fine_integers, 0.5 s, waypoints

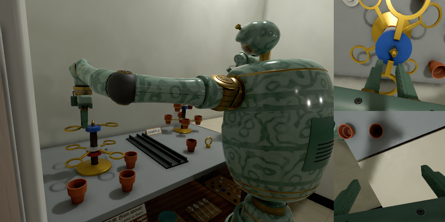R 453 -298 317, 1 0 -100, 100 0 1, 110. L 415 629 198, 0 1 -100, -100 -2 0, 24. Base. Camera -361 701 408, 85 -49 -20, -49 -87 4
45331,-29816,31685,22145,22185,89,11000,41519,62935,19808,-22359,21922,106,2411,0,0,0

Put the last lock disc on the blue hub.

45338,-29805,31687,22145,22185,89,11000,42874,61988,22546,-21457,22815,106,2411,3,2,-1
